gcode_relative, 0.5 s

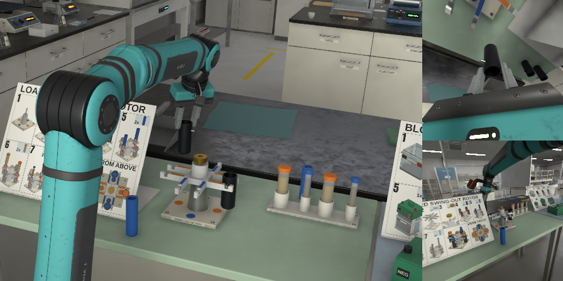R 730 -232 995, 27 13 -95, -41 91 0, 36. Camera -808 -219 1570, 92 -5 -38, -3 -100 6

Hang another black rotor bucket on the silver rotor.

G91 G1 X-50.8 Y-50.2 Z0.2 A0.0 B0.0 C-0.2 S28.4
